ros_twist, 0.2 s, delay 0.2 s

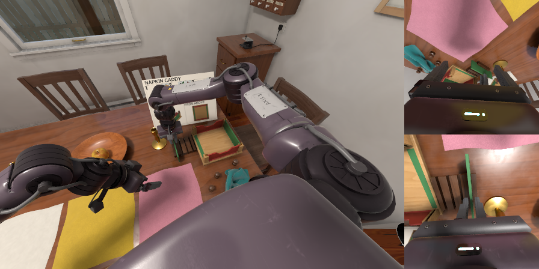R 550 -139 81, 0 0 -100, 23 97 0, 15. L 388 30 184, 17 -39 -91, 92 39 0, 110. Base. Head -33 52. Camera 119 -41 675, 51 -34 -79, -54 -84 0

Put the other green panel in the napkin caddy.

right_twist: {linear: {x: -0.002, y: -0.001, z: -0.023}, angular: {x: 0.00, y: 0.00, z: 0.00}}
right_gripper: {position: 0.015}
left_twist: {linear: {x: 0.000, y: 0.000, z: 0.000}, angular: {x: 0.00, y: 0.00, z: 0.00}}
left_gripper: {position: 0.110}
cmd_vel: {linear: {x: 0.000, y: 0.000}, angular: {z: 0.00}}
head: {pan: 0.00, tilt: 0.00}
